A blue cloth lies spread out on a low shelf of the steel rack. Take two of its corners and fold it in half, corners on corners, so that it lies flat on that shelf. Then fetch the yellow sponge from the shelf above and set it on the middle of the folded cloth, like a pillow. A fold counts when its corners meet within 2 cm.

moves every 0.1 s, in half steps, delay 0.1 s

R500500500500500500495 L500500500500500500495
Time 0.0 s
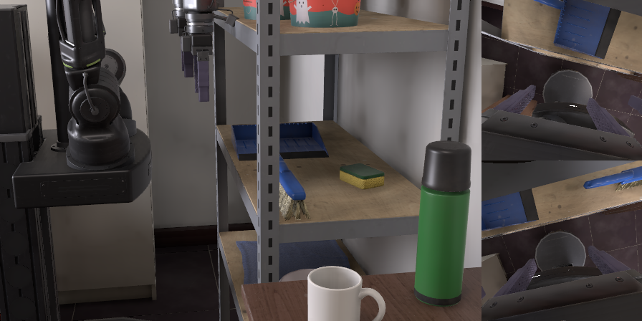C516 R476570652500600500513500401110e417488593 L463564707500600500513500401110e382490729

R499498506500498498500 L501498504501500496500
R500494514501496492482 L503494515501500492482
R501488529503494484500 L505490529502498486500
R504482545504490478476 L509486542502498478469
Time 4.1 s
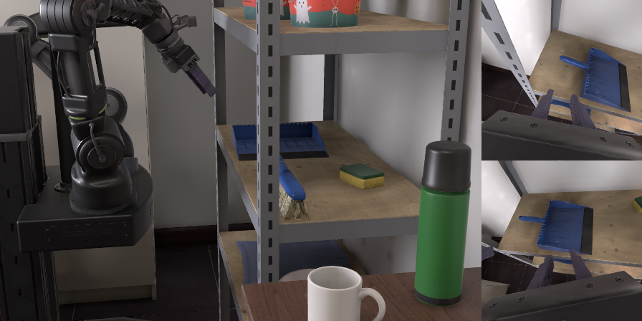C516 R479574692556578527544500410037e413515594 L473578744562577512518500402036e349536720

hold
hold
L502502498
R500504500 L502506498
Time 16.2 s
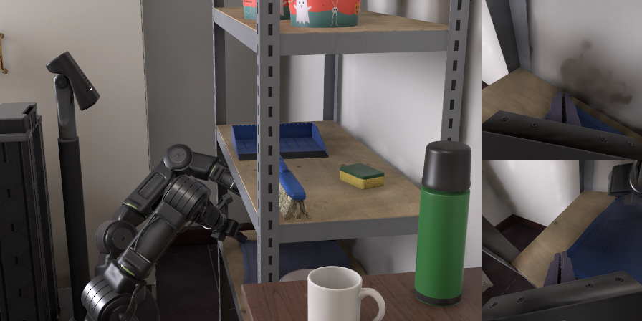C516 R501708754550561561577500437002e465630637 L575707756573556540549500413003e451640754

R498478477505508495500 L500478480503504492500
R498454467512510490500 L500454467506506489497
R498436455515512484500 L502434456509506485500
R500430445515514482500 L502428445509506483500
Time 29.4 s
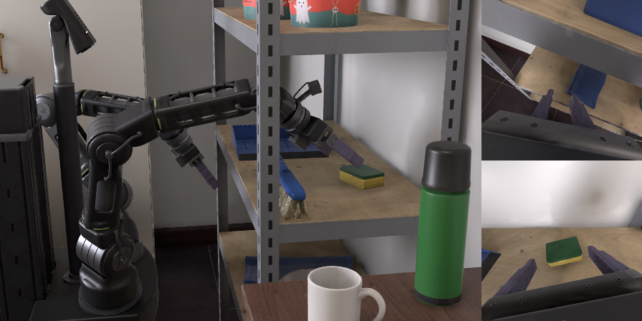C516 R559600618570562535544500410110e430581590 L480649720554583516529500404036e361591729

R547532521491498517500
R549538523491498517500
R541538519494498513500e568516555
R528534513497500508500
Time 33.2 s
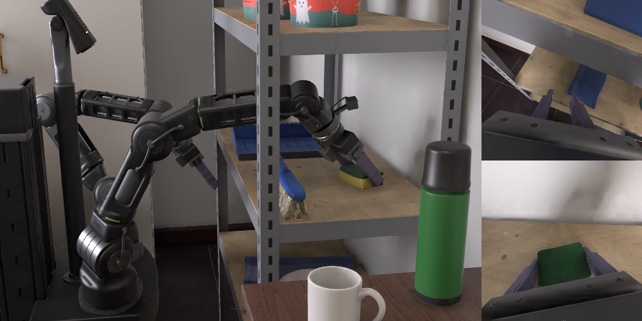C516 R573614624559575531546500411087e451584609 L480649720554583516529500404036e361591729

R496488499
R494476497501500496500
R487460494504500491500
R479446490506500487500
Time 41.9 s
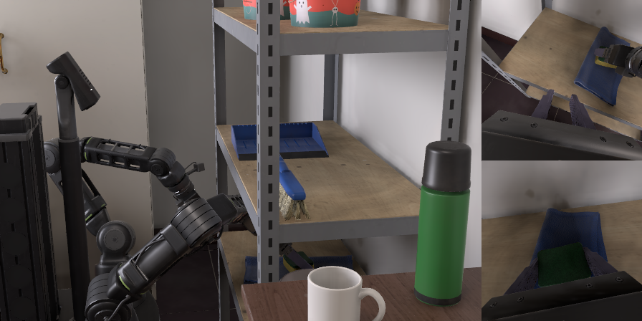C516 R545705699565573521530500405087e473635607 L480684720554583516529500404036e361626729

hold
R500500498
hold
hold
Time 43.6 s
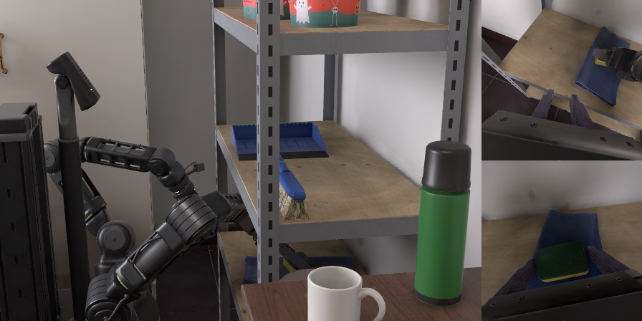C516 R541701698569569522530500405110e469631605 L480684720554583516529500404036e361626729

R424464481
R411470476499500506500e437464475
R401476472496500511500
R397480472496500513500
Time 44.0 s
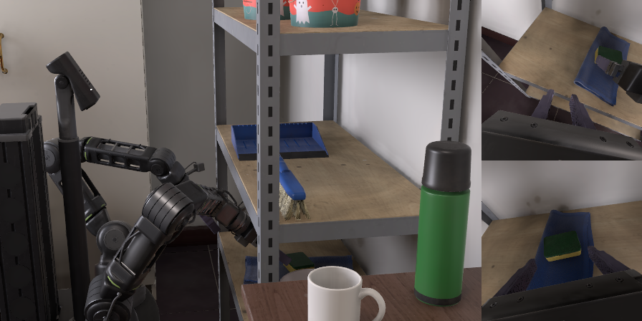C516 R525693693570568522530501405110e456623600 L480684720554583516529500404036e361626729

R395480471495500515500
R399480472495502515500
R407482475496500513500
R430486482496500511500
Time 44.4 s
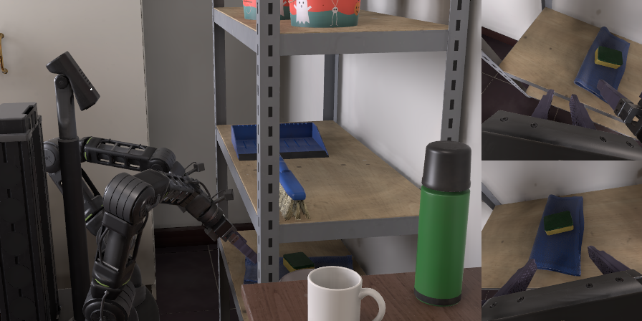C516 R503689687563575520530501404110e433615597 L479684720554583516529500404036e361626729

R455490490497500508500
R476496496
R492498499
R500498500500500502500
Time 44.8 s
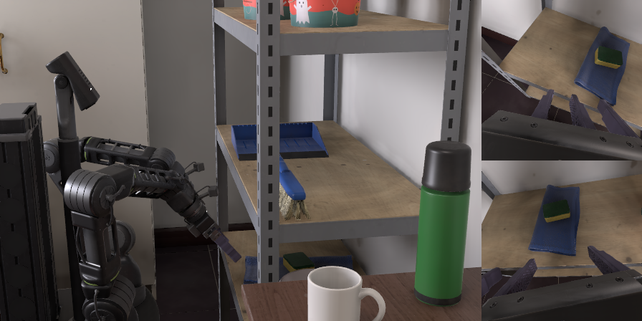C516 R492687684559578518530500405110e415613598 L479684720554583516529500404036e361626729

hold
hold
hold
hold
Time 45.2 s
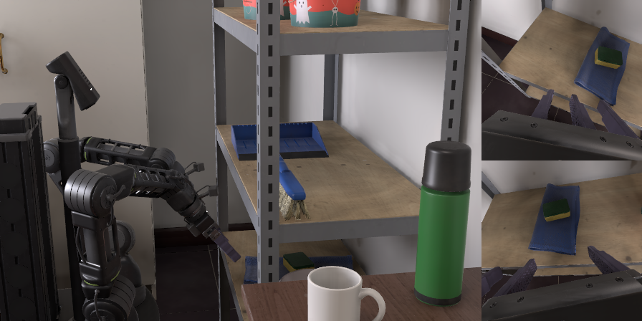C516 R492686684559579518530500405110e416613598 L479684720554583516529500404036e361626729

hold
hold
hold
hold
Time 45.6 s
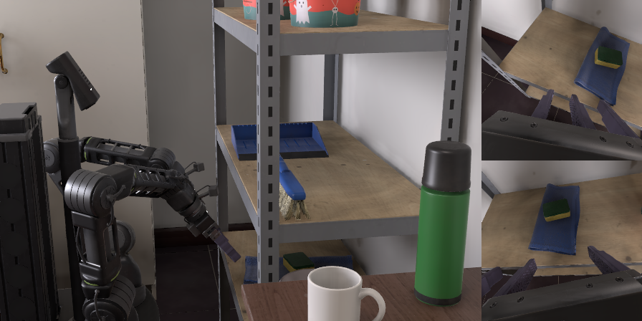C516 R492686684559579518530500405110e416613598 L479684720554583516529500404036e361626729

hold
hold
hold
hold
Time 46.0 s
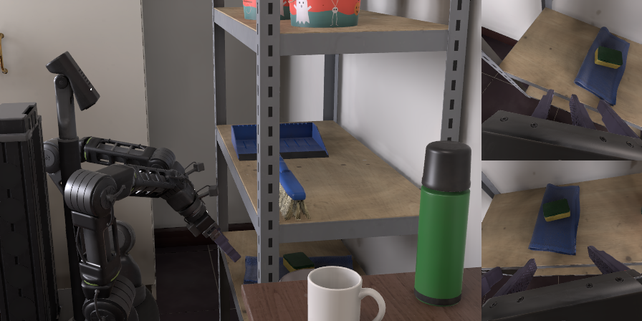C516 R492686684559579518530500405110e416613598 L479684720554583516529500404036e361626729

done
